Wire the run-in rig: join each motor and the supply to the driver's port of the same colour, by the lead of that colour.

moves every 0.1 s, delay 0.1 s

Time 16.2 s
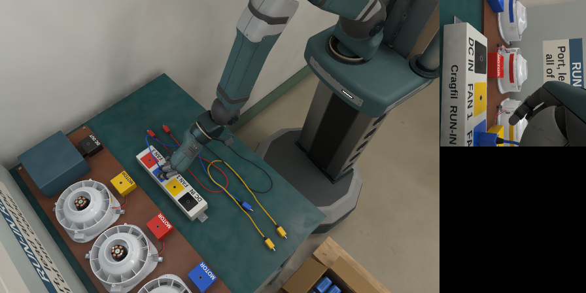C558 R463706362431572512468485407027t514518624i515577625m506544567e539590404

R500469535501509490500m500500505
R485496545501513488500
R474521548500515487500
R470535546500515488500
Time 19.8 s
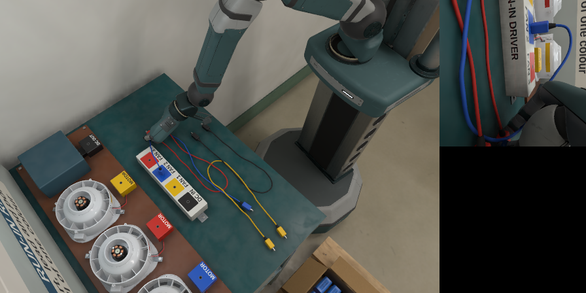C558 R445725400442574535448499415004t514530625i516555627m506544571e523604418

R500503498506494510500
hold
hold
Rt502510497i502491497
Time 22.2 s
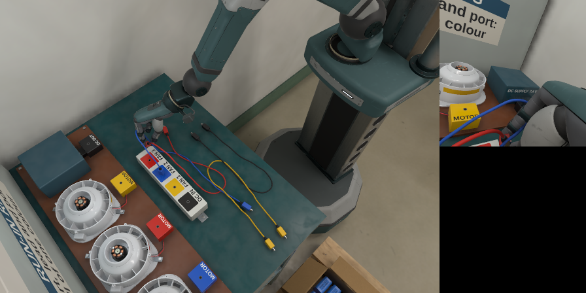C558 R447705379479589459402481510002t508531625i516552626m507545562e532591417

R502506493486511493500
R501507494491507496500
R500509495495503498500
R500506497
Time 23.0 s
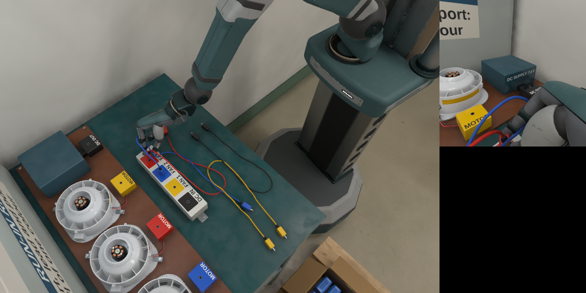C558 R448709375480580443404497529002t508531625i516552626m507545562e530595415

Rm499497501
hold
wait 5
R500501501499501499500
R499501501498503497500
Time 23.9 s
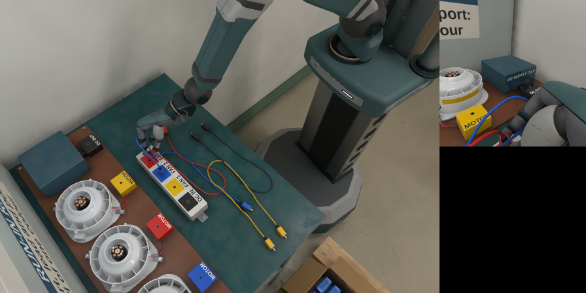C558 R448709375480580443404497529001t508531625i516552626m506541564e530595415

R499500501497504495500
R499500501496505495500
R499501501495506493500
R498501501495507492500
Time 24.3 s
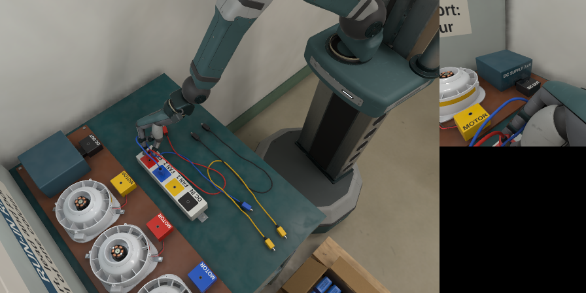C558 R447709375482578440407506536001t508531625i516552626m506541564e530595415

R498500501495508492500
R499501502495508492500
R499501501495507493500
R498500501496507494500
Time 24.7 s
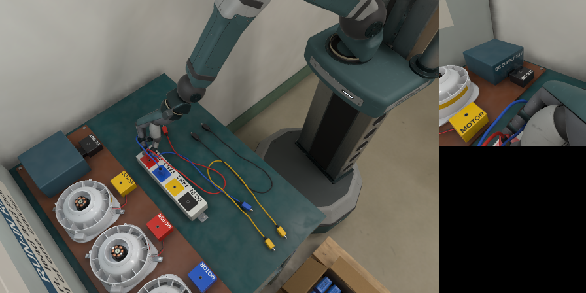C558 R447709375484575436413520545001t508531625i516552626m506541564e530594416

R499500501497505495500
R500501501498504496500
R500501501498503497500
R499501501499502498500
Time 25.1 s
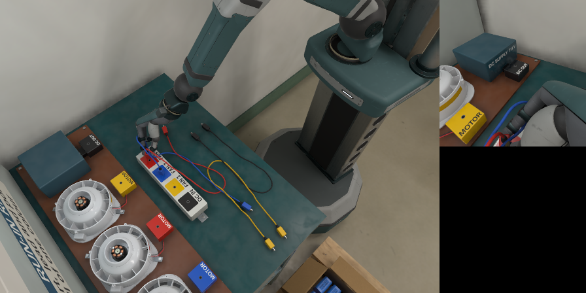C558 R447710375485574434418528550000t508531625i516552626m506541564e530594416

hold
hold
hold
R500501500500500499500
R500502499
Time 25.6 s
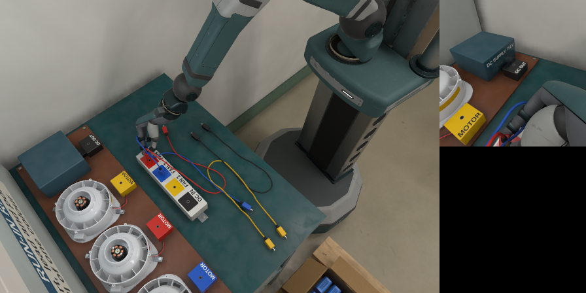C558 R446710375485573434419530551001t508531625i516552626m506541564e530595416

R500503499
R500503500
R500504501
R500504500
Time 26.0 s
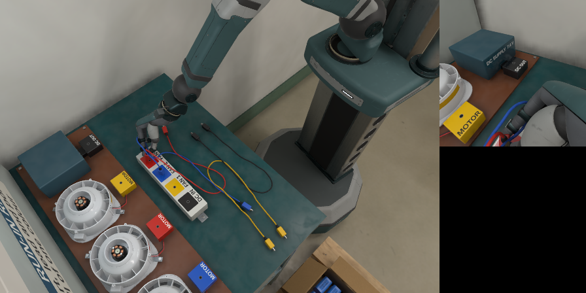C558 R446711375485574434419530551001t508531625i516552626m506541564e529595415

R500505500
R500505500
hold
hold
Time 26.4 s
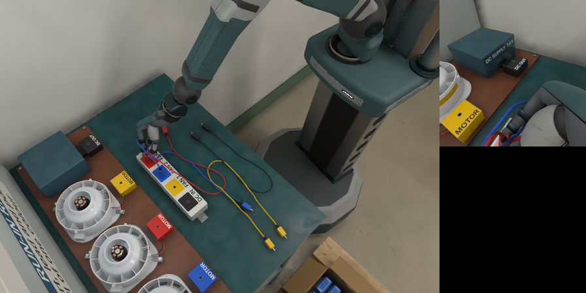C558 R446713375485573434419530551001t508531625i517552626m506541564e528597415

hold
R501505500t507513498i501493498m501502509
R501507500t508521494i503485494m501502507
R501509500t509530489i505476488m500503502
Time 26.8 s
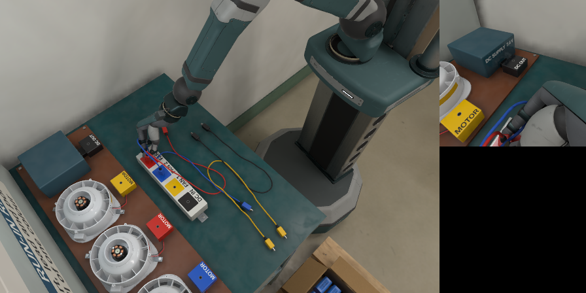C558 R446713375485573434419530551001t509530625i516552626m506541566e528597415

R502510500t508537485i505468483m500501498
R502511500500500499500t509540483i505466481m500500497
R502512500t510541481i506465479m500500497
R503513499m500500497
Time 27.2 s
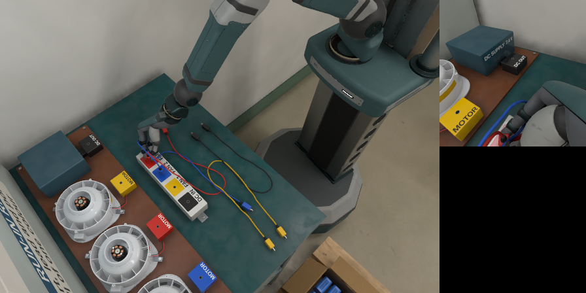C558 R447715375485573433420530551001t508531625i518551626m506543567e527598415

R503515499m500500497
Rm500500497
hold
R502506500
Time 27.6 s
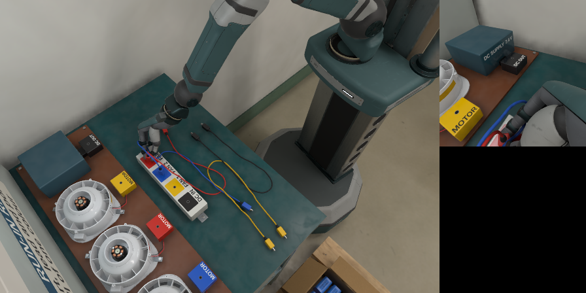C558 R446716375484573433420530551001t508531625i518550625m507543564e527599415

R501500500m500501499
R501500500
R501500500
hold
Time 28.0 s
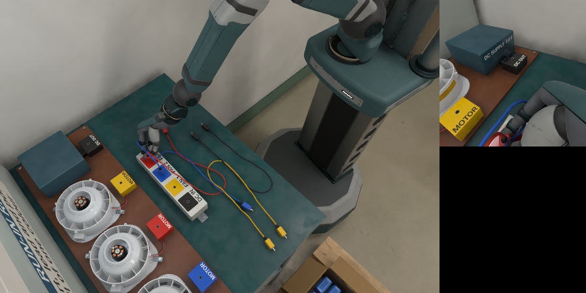C558 R446715375485573434420530551000t506532624i518550625m507544563e527598415

hold
R501501500
Rt513535485i505471483m500500501
R500500500t511516495i501493495m500499505
Rt510492500i498519501m500501507
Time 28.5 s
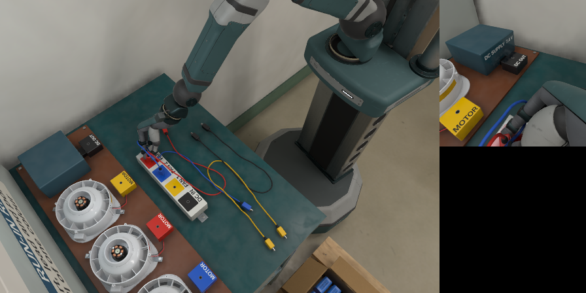C558 R446715375485573434420530551000t505532624i518550625m507545563e527598415

Rt510483500i498528500m500501507
R501494502t509481500i497528499m500500507
R501485506500501501500t506481500i497525498m499499506
R503476511500502500500t504482500i498520498m499498505
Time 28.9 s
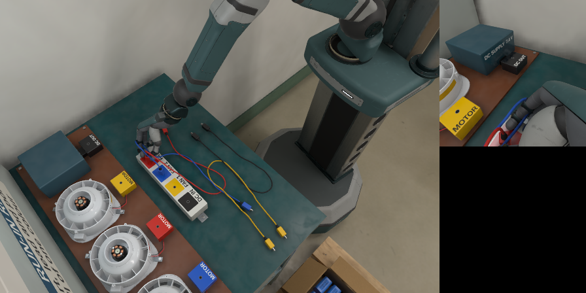C558 R447714375486574434420530551016t514526623i516569625m507545573e528597415

R503467515500502500500t503483500i498517499
R503463518500503500500t501489500
R502462518500503500500t499499500i499506500m500499498
R501468517500503500500t499519499i501488499m500499496
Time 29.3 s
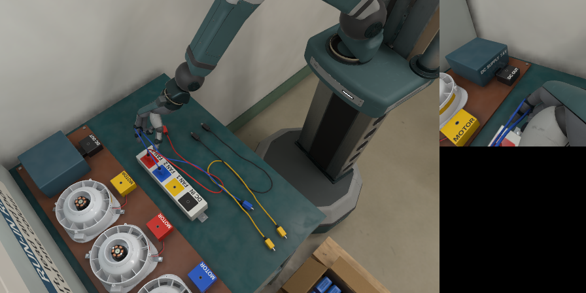C558 R448702380484574434421530553039t518508624i515580625m506544578e534588419

R500475515t500534495i503475495
R498482512t501538491i503471491m500500497
Rt501523494i502484495m500500497
R497492507499502501500t500505500i500496500m500500497
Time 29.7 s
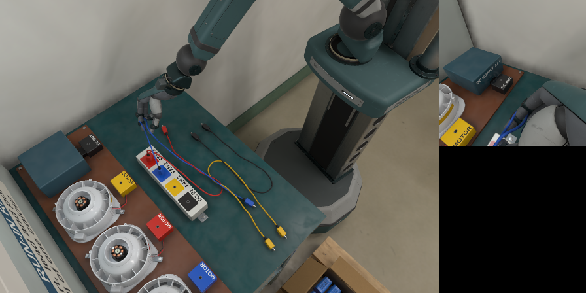C558 R450693384483574435422530555000t517538620i518555621m506542573e540582422

Rt499498502i499502501m500500497
Rt499497502i499503501m500500497
Rt499496503i499503501m500500497
Rt500496502i499504501m500500497
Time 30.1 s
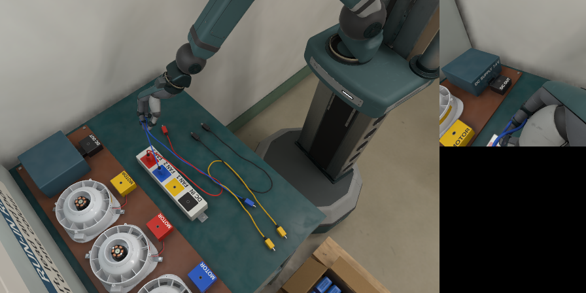C558 R449693385482574435423531556000t516540621i517554622m506542569e540582423

Rt500497502i499504502m500501498
hold
R499495503500500501500i499504501m500501500
R504500499500499501500t500491502i499511502m500500502
R510505494501496501500t499476502i498526502m500500505
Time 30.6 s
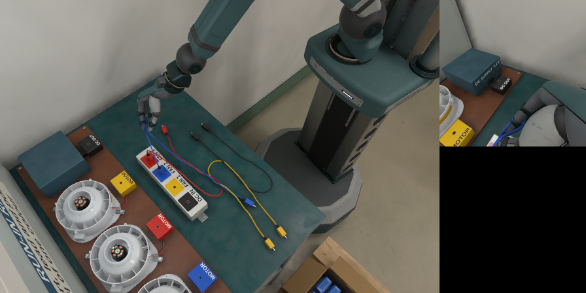C558 R450693385483574435422530555000t515536623i516556624m506544567e540582423

R513507492506490501500t500467501i499535501m500500505
R515508491511485502500t500471499i499531499m500499504
R515507492513482503500i500523497m500500503
R513505493513481503500t500494499i500510498
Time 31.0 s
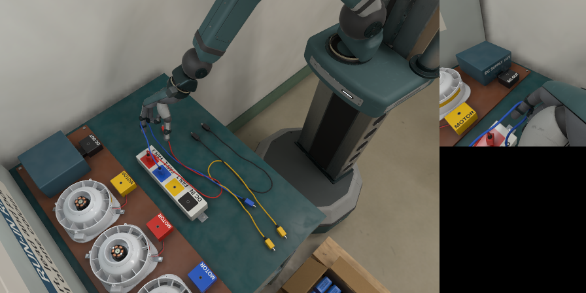C558 R455696382490579440415524547045t515506625i515589626m506543573e540582421

R512504495514481503500i500501500
R511503496514480503500i500496501
R510502497514481503500
R510502498513481503500i500497500
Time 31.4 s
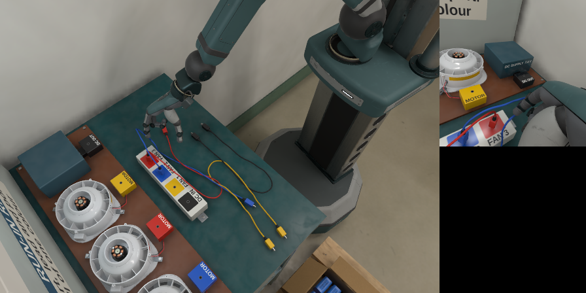C558 R461698381502591458403511520055t515500624i515595625m506544575e541581420

R509502497513481503500
R509502497513480503500
R508502497513480503500
R507501498512482503500
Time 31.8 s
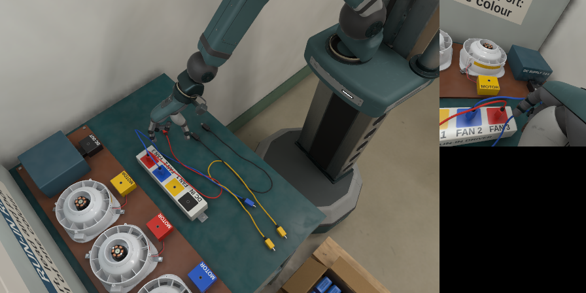C558 R465700381507598479400505492054t515500624i515593625m506544575e543580419

R505500498510485502500
R504500498507489501500
R502500499503494501500
hold
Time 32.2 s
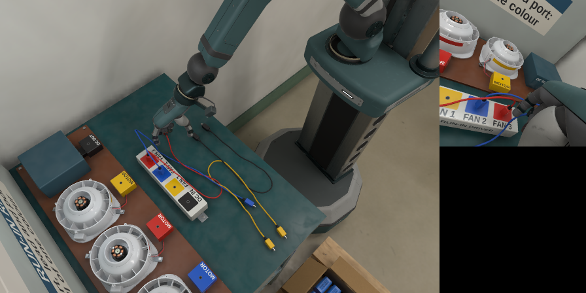C558 R467700381506600493404504472054t515500624i515593625m506544575e544580418

R500500500500500500500
hold
Rt500507500i500493500
R501495498501496503500t500513500i500487500
R501489495503491506500t500512500i500487500
R502487491505486509500t500511500i500488500
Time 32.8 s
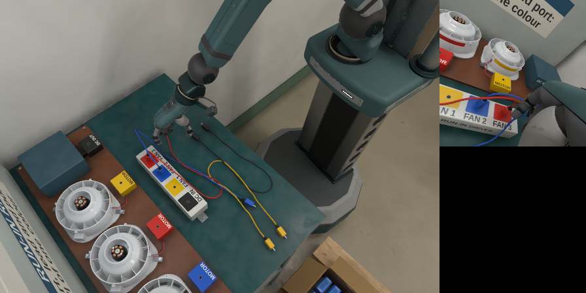C558 R467699380504600494405502469044t515506624i515586625m506544575e544579418

R502489486507482512500t500509500i500495500
R502492483509479515500t500503500i500496500
R502495481510478517500t500502500
R502498480511478518500t500499500i500499500
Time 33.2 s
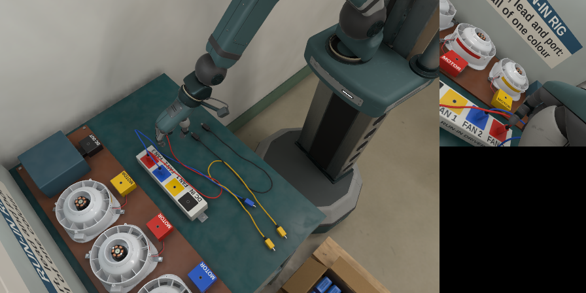C558 R468695375487599504417491446027t515517624i515576625m506544575e548577417

R502502480511478518500t501508499i501491499m500500498
R501505480512479519500t500502500i500499500m500499500
R501508481512480519500t501511498i501490498m500500499
R499512483511482519500t500498501i500504501m500500501
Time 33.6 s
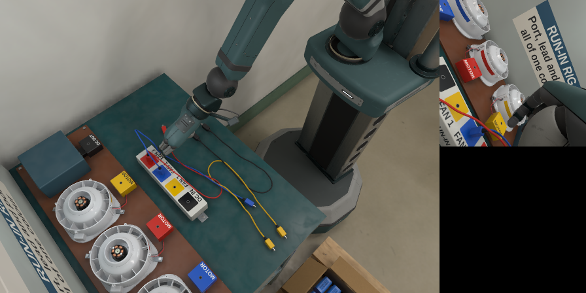C558 R467694368461591511439483422022t515520624i516571625m506544574e547579412

R497518486510485518500
R494524492507491513500t499495501i499506501
R491528498504496507500
R491524501502499503500
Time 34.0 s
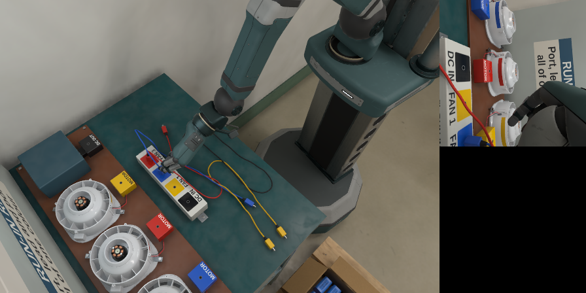C558 R465700362435575512465484408023t515521625i516573626m506544574e542587406

R493517501
R497509500
hold
hold
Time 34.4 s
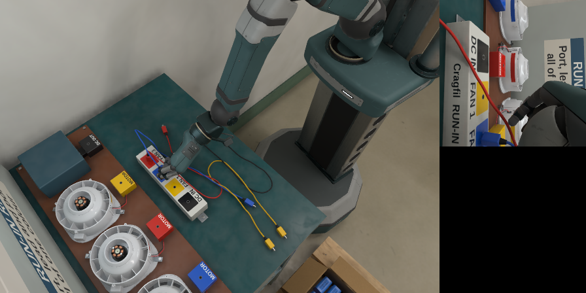C558 R461709362432572513467485407024t515520625i515574625m507544574e536594404

hold
R499504501t500506500i500495500
R497508501500501500500
R496510501t500506500i500495500
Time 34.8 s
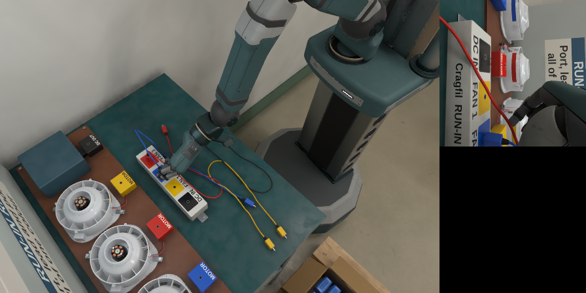C558 R461710362432572513467485407023t515521625i515573625m507544574e536594403

R496510501t500505500i500494500
R496508501t500505500
R497506500t500505500i500494500
R499504500t500505500i500494500
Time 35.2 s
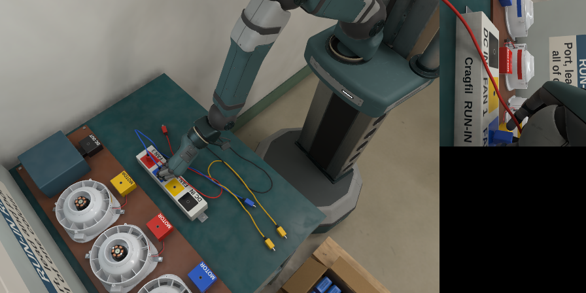C558 R459714362432572513466485407012t515528625i515566626m507544574e534598403

Rt500505500i501494500
Rt500505500i501494500
Rt500505500i501494500
Rt500508498i501492498m500500499
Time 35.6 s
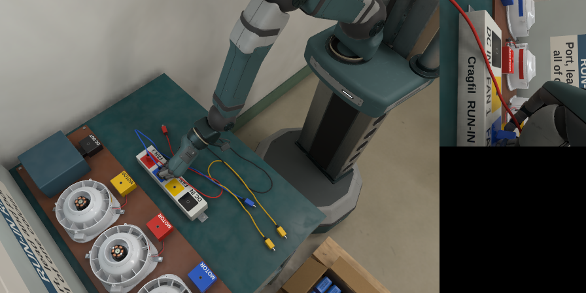C558 R459715362432572513466485407003t515533625i516560626m507544574e533599402

Rt502522492i504478491m500500497
Rt504534484i507467483
Rt504536482i505464480m500500497
Rm500500497
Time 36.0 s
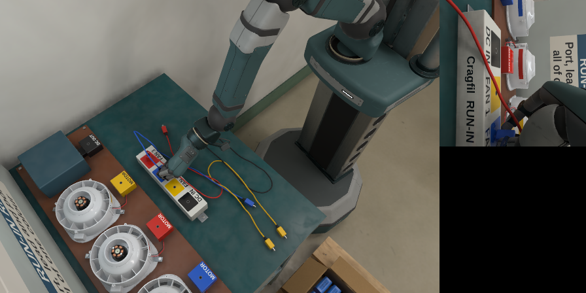C558 R459715362432572513466485407000t515536624i518558626m507544572e533598402

Rm500500497
Rm500500497
Rm500500497
hold
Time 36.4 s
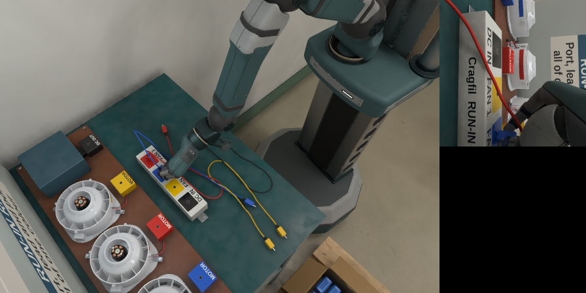C558 R459715362432572513466485407000t513536624i516558626m507544568e533599402

Rm500500497
hold
R501502502m500500497
R503505503501500500500
R503507504502500499500
